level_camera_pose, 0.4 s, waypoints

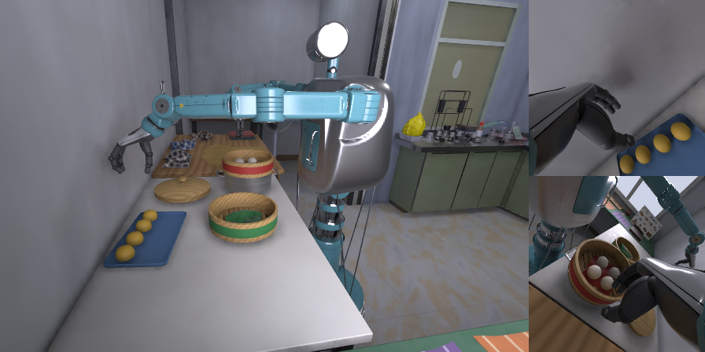R -118 271 1295, 0 100 0, 18 0 -98, 40, tips 15 19 124, 21 74 125, 4 74 125. L -389 272 741, -9 100 -1, 99 9 14, 57, tips 15 -11 124, 21 -83 125, 4 -84 125. Base. Camera 1274, 1 36 93, 100 -3 0
R471568574500600500518500402040t500500500i500500500m500500500 L403568435491600499599509514057t500500500i500500500m500500500 B500500500

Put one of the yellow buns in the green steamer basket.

L403594435492600499599508515058m500501500
